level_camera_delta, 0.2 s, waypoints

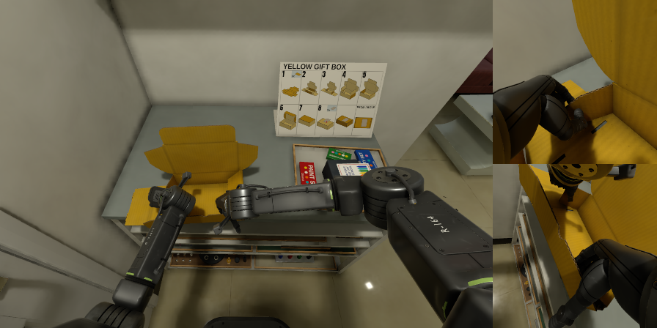R -60 646 310, 6 99 -8, -58 10 81, 68, tips 12 -23 97, 17 57 107, 3 59 105, -10 61 102, -31 101 74. L -275 664 403, -1 88 47, 98 9 -16, 0, tips 18 -30 90, 16 -42 91, 6 -38 53, -9 -36 47, -18 -35 42. Base. Camera 1457, 0 78 63, 100 0 0

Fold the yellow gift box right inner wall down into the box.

R505499515500500500500t500500500i500500500m500499500r499500500 L500504501499500500501t501484491i503515488m500501500r500501500l501501501 B500500500
